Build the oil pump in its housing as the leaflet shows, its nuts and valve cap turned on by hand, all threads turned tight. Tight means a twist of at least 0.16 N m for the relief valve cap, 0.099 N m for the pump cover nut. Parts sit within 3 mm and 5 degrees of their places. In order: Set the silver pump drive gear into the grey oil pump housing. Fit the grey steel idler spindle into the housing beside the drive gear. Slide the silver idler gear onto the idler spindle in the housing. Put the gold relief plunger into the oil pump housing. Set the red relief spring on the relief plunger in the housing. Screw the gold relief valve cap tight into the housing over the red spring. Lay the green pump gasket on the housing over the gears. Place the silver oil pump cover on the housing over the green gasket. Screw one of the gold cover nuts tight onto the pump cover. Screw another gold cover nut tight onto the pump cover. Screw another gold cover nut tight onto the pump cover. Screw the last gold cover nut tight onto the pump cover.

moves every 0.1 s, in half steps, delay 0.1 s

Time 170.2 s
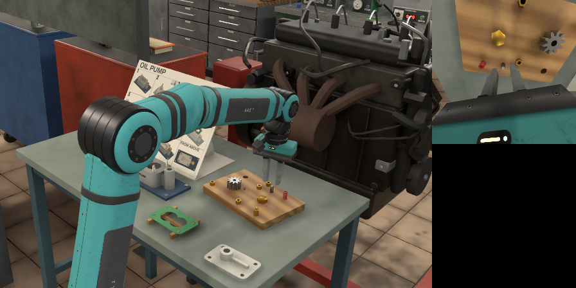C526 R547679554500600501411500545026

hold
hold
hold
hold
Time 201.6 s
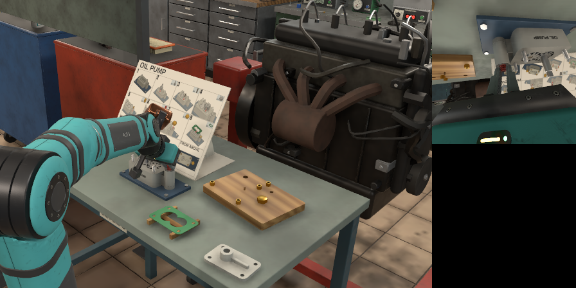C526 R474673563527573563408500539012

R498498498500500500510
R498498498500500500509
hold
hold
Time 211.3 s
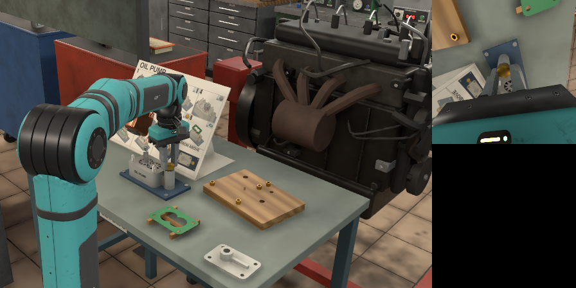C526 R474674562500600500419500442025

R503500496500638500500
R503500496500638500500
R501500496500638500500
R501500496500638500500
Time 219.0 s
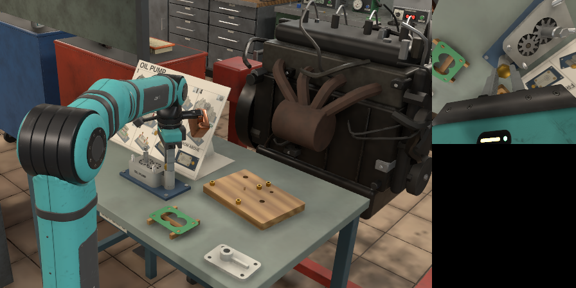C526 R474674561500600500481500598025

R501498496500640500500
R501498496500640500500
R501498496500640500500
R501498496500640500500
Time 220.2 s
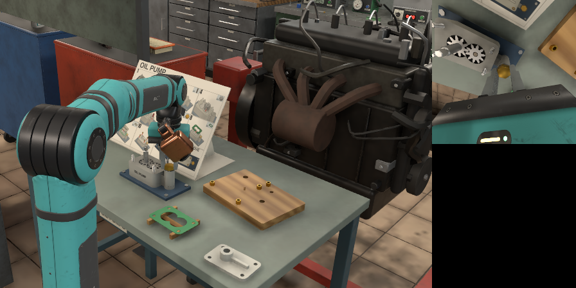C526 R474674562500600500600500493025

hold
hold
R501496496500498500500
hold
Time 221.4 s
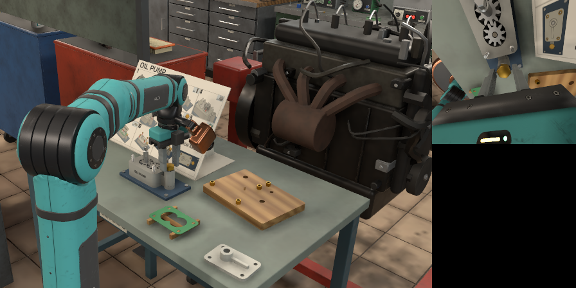C526 R474674561500600500562501578035

R501498496502358500500
R500496498500360500500
R500498498500360500500
R498498498500360500500
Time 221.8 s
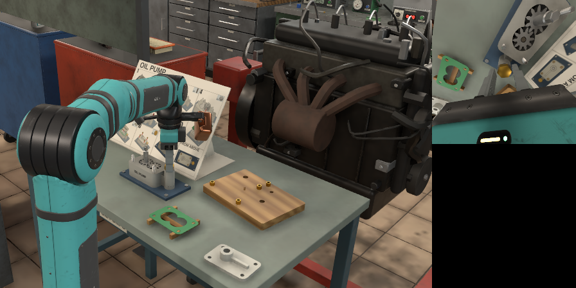C526 R474674561500600500484500599035

R498498498502360500500
R500496498502360500500
R500496498502360500500
R501496496500358500500
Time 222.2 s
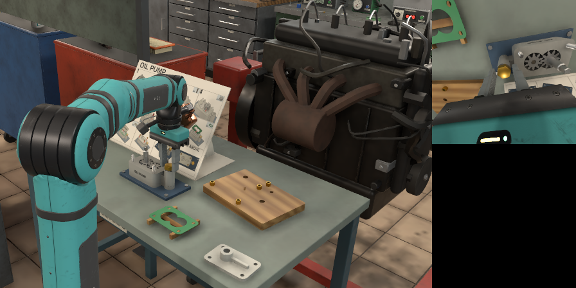C526 R474674561500600500416500555035

R501498496500358500500
R501498496500360500500
R500498498500360500500
R500498498500360500500
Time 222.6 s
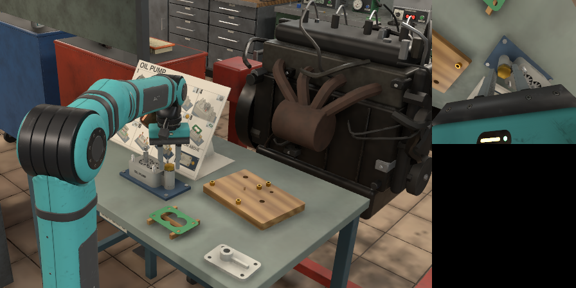C526 R474674561500600500403500475035

R500498498500360500500
R500498498500360500500
R500496498500360500500
R500496498498358500500
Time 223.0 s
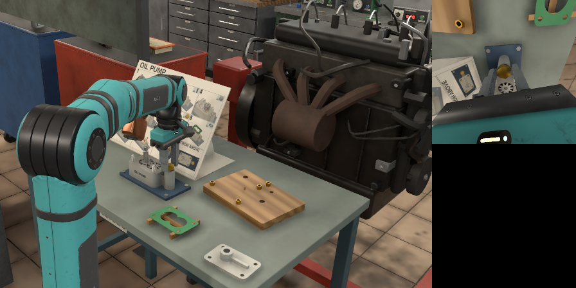C526 R474674561500600500453500412035

R500496498498358500500
R500498498498384500500
R498498498500428500500
R498498498500470500465
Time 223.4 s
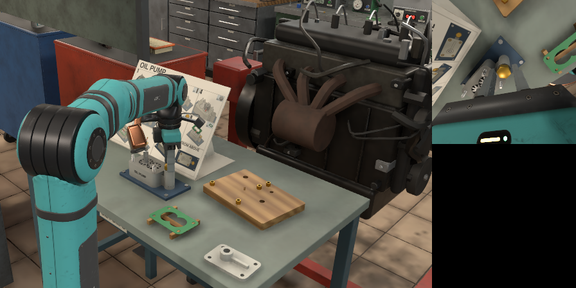C526 R474674561500600500532500405035

hold
hold
hold
R501498496500526500500
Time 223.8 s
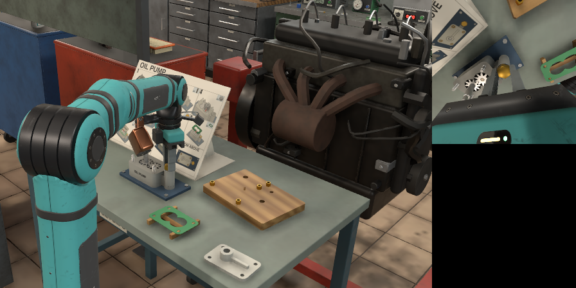C526 R474674561500600500544500410025

R501498496500570500500
R501498496500610500500
R501498496500634500500
R501498496500640500500
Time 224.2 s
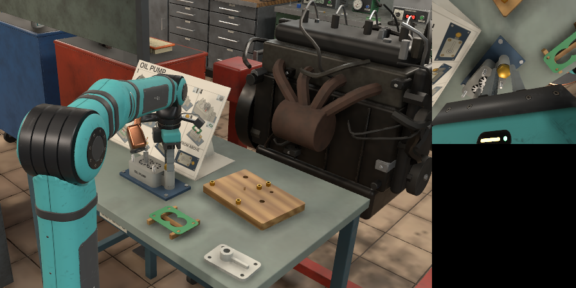C526 R474674561500600500514500401025

R501498496500642500500
R501498496500642500500
R501498496500642500500
R501498496500642500500
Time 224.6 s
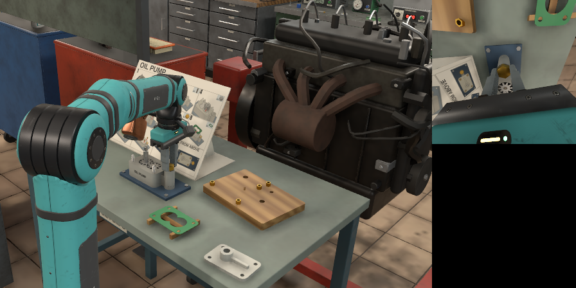C526 R474674561500600500437500422025

R501498496500642500500
R501498496502642500500
R501498496502642500500
R501498496500642500500
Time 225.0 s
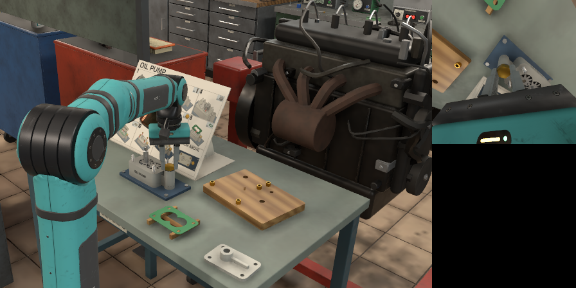C526 R474674561500600500400500494025

R501498496500642500500
R501498496500642500500
R501498496500640500500
R501498496500640500500
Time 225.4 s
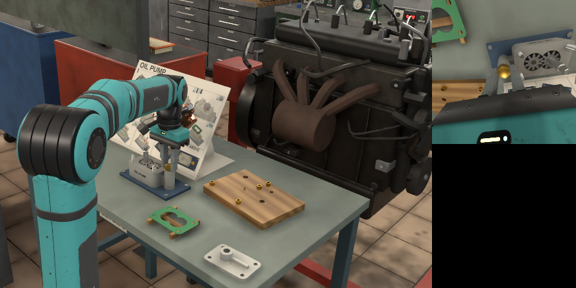C526 R474674561500600500429500570025

R501498496500642500500
R501498496500642500500
R501498496500642500500
R501498496500640500500
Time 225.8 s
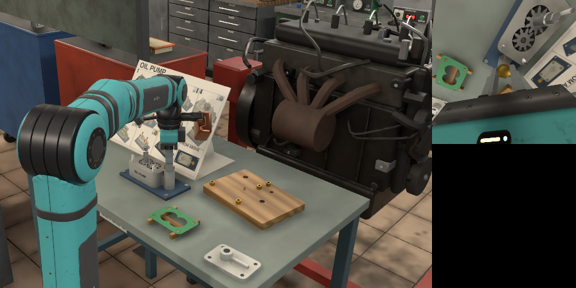C526 R474674561500600500503500600025

R501498496500642500500
R501498496500642500500
R501498496500642500500
R501498496500642500500
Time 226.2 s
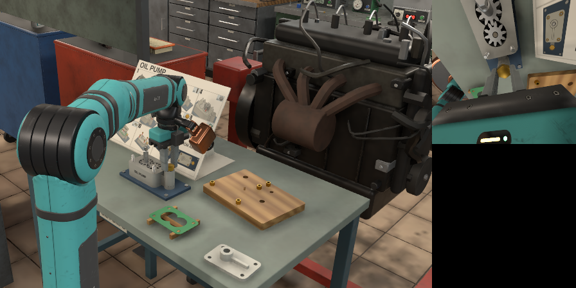C526 R474675561500600500576500565025

R501498496500624500500
R501498496500582500500
hold
hold
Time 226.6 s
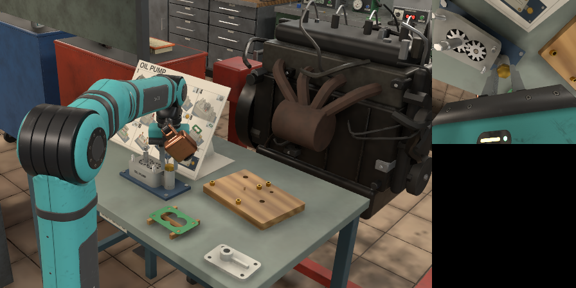C526 R474675561500600500600500498025

hold
hold
R501498496500500500510
hold
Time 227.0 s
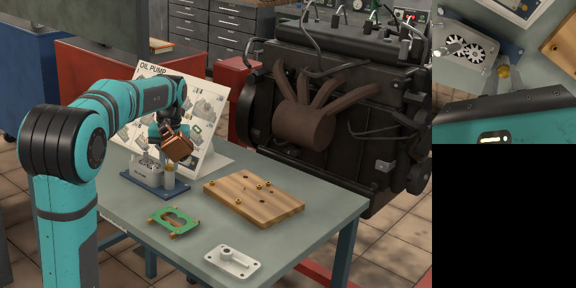C526 R474675561500600500600500493025

hold
hold
R500496498500484500500
R500496498500444500500
R500496498500404500500
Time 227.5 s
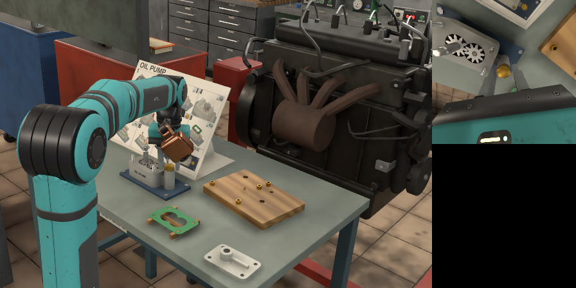C526 R474675561500600500600500495035

R500498498500376500500
R498498498502368500500
R498498498502366500500
R499496496502368500500
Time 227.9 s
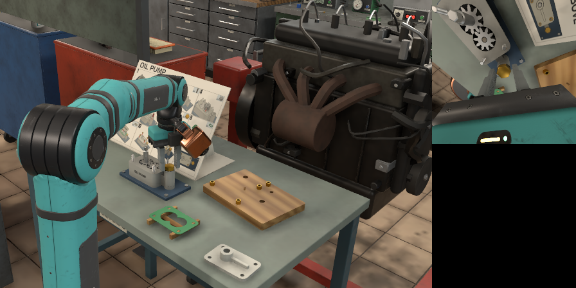C526 R474675561500600500584500555035

R501496496500368498500
R500498498500368498500
R500498498500366498500
R500498498500366500500
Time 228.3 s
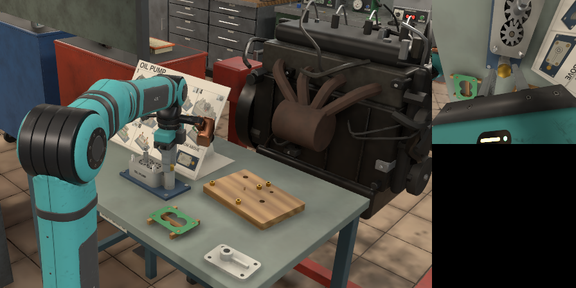C526 R474674561500600500521500598035

R501496496500368500500
R501496496500368500500
R500498498502368500500
R500498498502366500500
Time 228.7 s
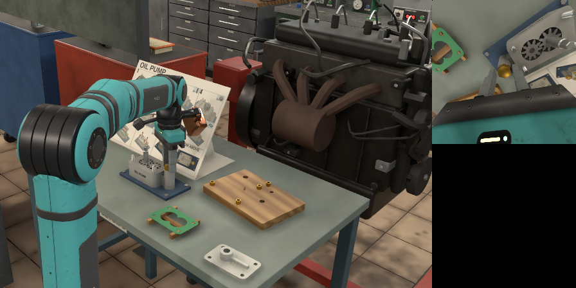C526 R474675561500600499446501584035

R500498498500368500500
R500496498500384500500
R500498498500424500500
R500498498500464502465
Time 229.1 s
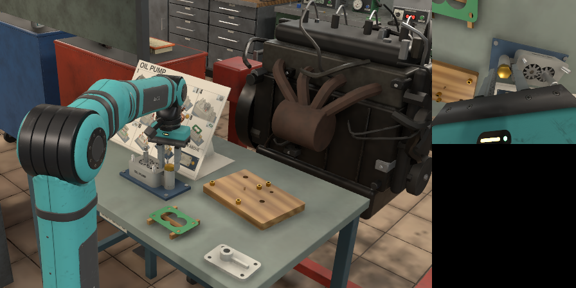C526 R474675561501600500403501522035

hold
hold
hold
R501496496500518500500
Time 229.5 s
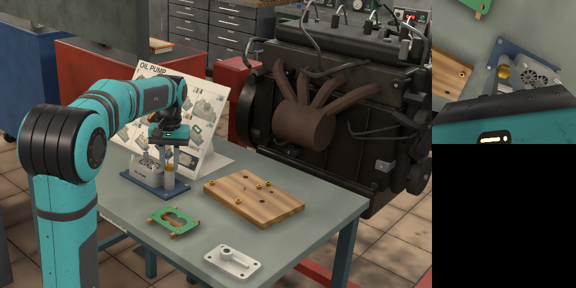C526 R474675561500600500400500506025

R501496496500560500500
R501496496500602500500
R501496496500630500500
R501498496500640500500
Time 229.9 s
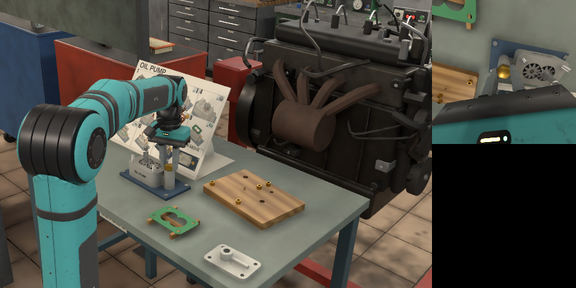C526 R474675561500600500409500542025

R501498496500642500500
R501498496500642500500
R501496496500642500500
R501496496500642500500
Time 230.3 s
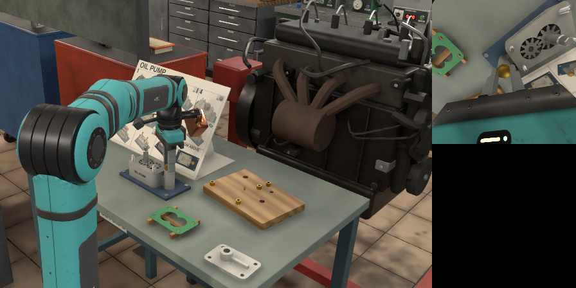C526 R474675561500600500469500595025

R501496496500642500500
R501496496500642500500
R501496496500642500500
R501496496500640500500
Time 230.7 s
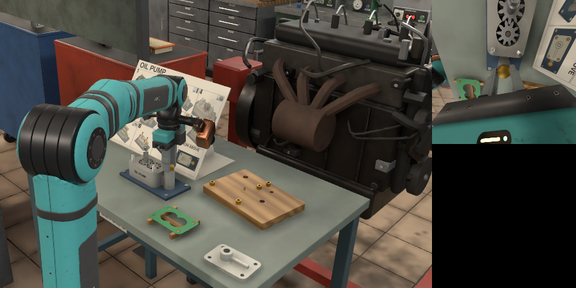C526 R474675561500600500549500587025

R501496496500608500500
R501496496500564500500
R501496496500528500500
hold
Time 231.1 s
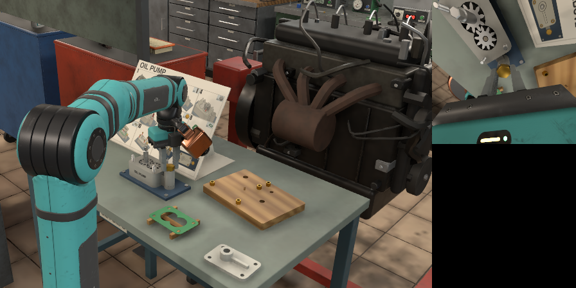C526 R474675561500600500588500548027

hold
hold
R500498498500502500510
R500498498500502500508
hold
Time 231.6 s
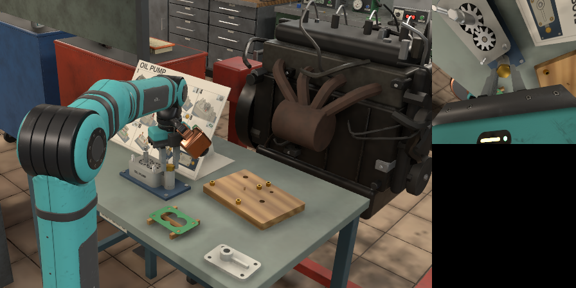C526 R474675561500600500589500546030

hold
R498492498
R498478498
R501462496
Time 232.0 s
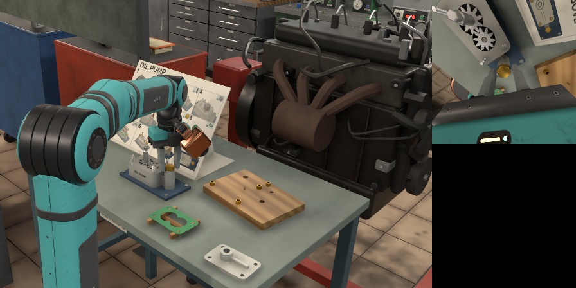C526 R474674561500600500589500546035

R501448494500494500500
R502446486500476500500
R502460474500442500500
R504478458500408500540
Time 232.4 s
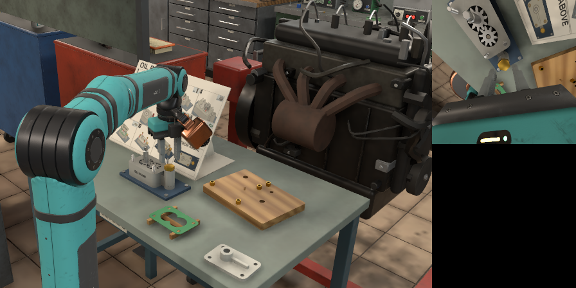C526 R474667560500600500585500552035

R506496446500384500540
R509504443500374500540
R509510441500370498528
R509514441500368498500
